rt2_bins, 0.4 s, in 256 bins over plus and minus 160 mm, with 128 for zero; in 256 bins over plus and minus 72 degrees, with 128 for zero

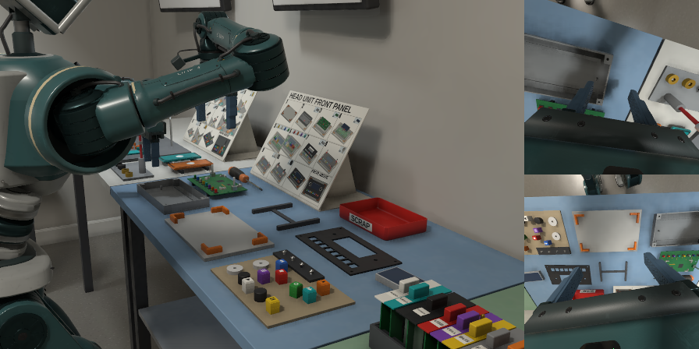R 413 -71 274, 0 0 -100, 0 100 0, 110. L 459 339 90, -1 0 -100, 17 99 0, 62. Base. Camera -311 -1129 507, 61 75 -27, 78 -63 0

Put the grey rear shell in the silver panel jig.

0 126 61 92 128 128 128 0 135 121 100 128 127 128 175 128 128 128
